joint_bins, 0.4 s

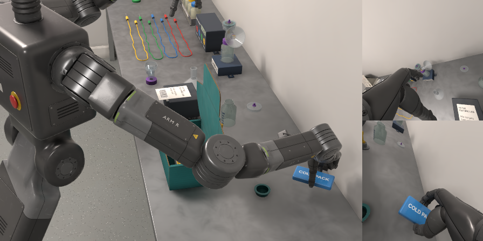R joints 41 55 -36 55 88 -54 -44, 534 -504 70, 0 0 -100, 92 40 0, 50, tips 15 13 124, 24 78 125, 7 78 125, -10 40 62, -21 39 56. L joints 73 19 -42 82 36 -99 36, 603 129 355, 0 0 -100, -100 0 0, 96, tips 15 12 123, 24 -105 124, 6 -106 125, -10 -40 66, -21 -39 60. Torso joints 372. Base. Camera -473 -1079 1009, 54 62 -57, 75 -66 0

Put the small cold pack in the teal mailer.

138 139 128 145 125 114 145 93 128 128 128 128 128 128 128 128 128 128 129 126 127 128 126 128 128 128 128 128 128 128 255 128 128 128 128 128 128 128 128 128 128 128 128 128 128 128 128 128 128 128
